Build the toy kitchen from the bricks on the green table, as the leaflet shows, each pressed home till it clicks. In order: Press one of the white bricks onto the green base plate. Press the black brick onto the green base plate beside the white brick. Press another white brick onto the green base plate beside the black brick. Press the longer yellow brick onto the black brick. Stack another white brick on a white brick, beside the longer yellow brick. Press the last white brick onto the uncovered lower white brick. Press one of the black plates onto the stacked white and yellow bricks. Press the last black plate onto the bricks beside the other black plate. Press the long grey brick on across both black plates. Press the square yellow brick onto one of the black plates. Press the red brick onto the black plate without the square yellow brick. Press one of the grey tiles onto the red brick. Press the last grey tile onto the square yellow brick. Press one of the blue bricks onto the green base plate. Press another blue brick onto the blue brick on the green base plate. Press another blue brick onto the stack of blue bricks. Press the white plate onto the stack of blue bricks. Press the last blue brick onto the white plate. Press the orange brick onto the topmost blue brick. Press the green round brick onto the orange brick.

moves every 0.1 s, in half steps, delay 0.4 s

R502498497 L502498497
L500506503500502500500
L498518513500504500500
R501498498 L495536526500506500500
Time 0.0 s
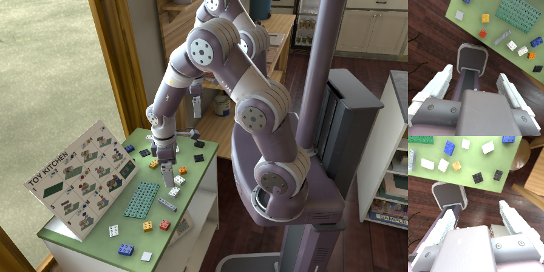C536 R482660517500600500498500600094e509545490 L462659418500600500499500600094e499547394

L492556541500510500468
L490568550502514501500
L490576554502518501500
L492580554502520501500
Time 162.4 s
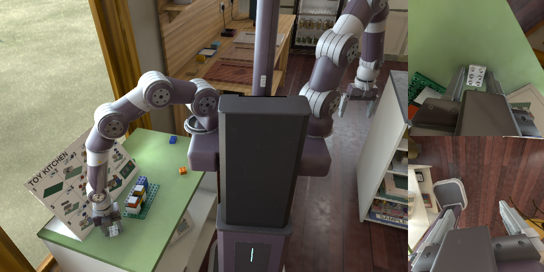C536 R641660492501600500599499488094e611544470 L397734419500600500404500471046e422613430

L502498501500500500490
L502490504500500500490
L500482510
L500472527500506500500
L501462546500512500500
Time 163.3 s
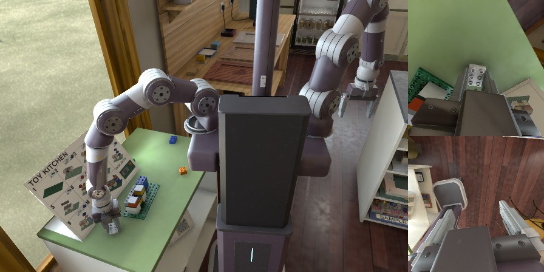C536 R641660492501600500599499488094e611544470 L396730422500600500404500473031e421609432

L522458591503526500500
L535468591503528500500
L547480587501528498500
L558490583501526498500
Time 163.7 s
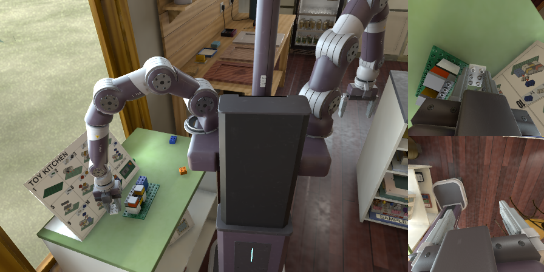C536 R641660492501600500599499488094e611544470 L397719437499600499401499488031e421596444

L560498574501522498500
Re502500501 L557506564501518498500e524502552
Re503500502 L544514545501512498500e527512537
L530518527500506500500e516518522
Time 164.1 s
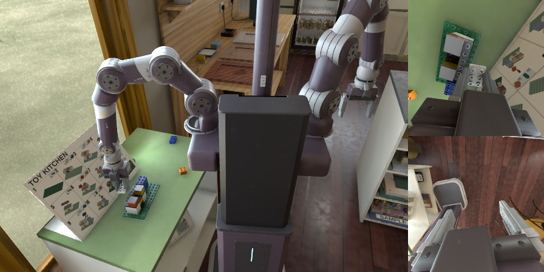C536 R641660492501600500599499488094e611544470 L405712459499600499401499511031e424587461

Re498502499 L515512514e509512512
Le502504504
hold
hold
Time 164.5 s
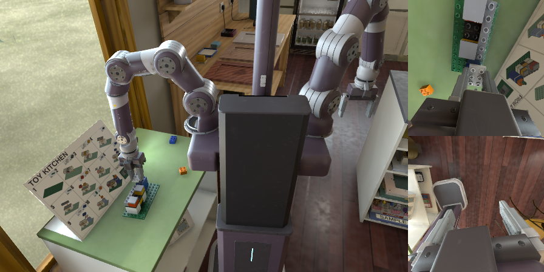C536 R641660492500600500599500488094e611544470 L416714471500600500403500523031e428588470

hold
hold
hold
L501502498
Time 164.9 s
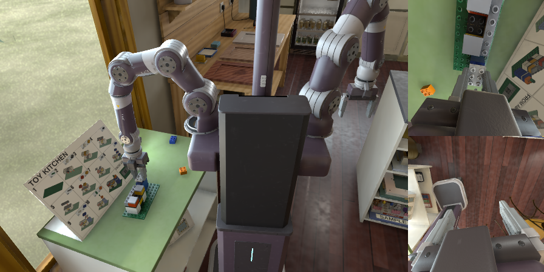C536 R641660492501600500599500488094e611544470 L417715472500600500403500523031e429589470

Re502500501 L500508497e505510496
L498510499e505514496
Re500502500 L500512500e507514498
Re502500501 L503520500e507522498
Re503500502 L506530499e507530498
L506534499e498532499
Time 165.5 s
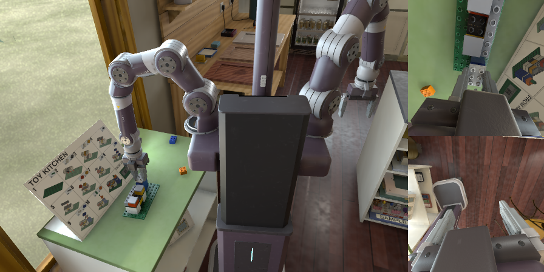C536 R641660492501600500599499488094e611544470 L417717472500600500403500523031e429591470

Le496528499
L503524500
L503512500
L502510501
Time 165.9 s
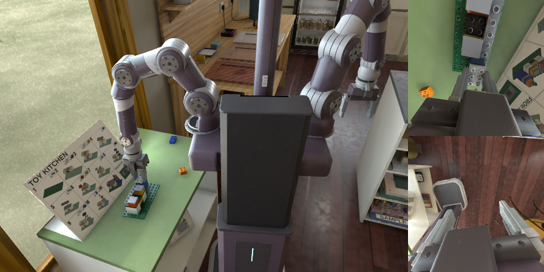C536 R642661492500600500599500488094e612544471 L417717472499600500403499523031e431592470

L500504500
hold
hold
L500502500500500500510
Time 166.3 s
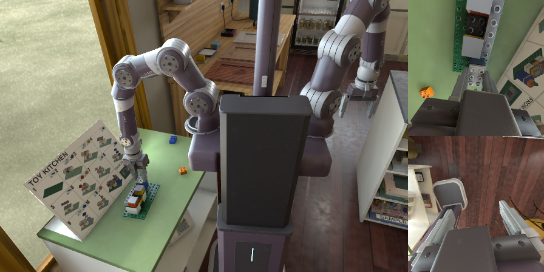C536 R641660492501600500599499488094e611544470 L417718472500600500403500523031e431592470

hold
hold
hold
L501496498
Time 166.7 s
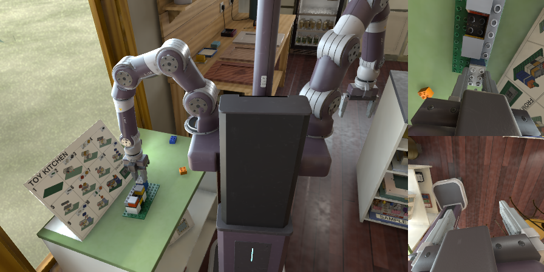C536 R641660492500600500599500488094e611544470 L417718472500600500403500523031e431592470

L501484498
L502474501
L504480511
L507490525
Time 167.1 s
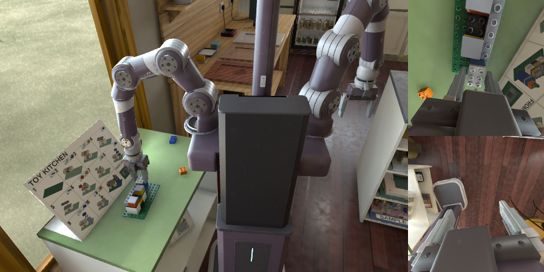C536 R641660492501600500599499488094e611544470 L417718472500600500403500523041e431593470

L513496550
L519498571501500498505
L525500588
L527502595
